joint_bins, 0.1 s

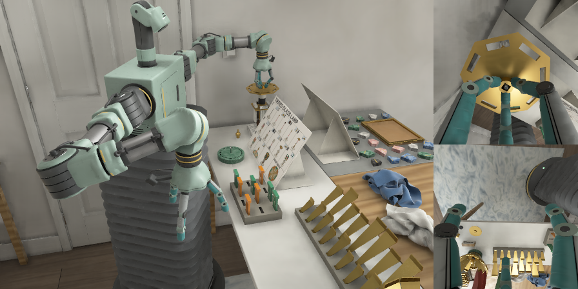R joints 112 85 -93 118 -128 133 76, 336 -450 372, 0 0 -100, 0 100 0, 142, tips 0 -82 147, 71 41 147, -71 41 147. L joints 94 95 -91 75 -128 109 -53, 298 720 282, 2 5 -100, 100 4 2, 19, tips 0 18 146, 16 -8 146, -14 -8 145. Torso joints 431. Base. Camera 613 -1128 969, -26 83 -49, 96 28 -3

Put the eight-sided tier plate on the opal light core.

128 128 128 128 128 128 128 255 128 128 128 128 128 128 128 128 128 128 128 128 128 128 128 128 34 128 128 128 128 128 128 128 128 128 128 128 128 128
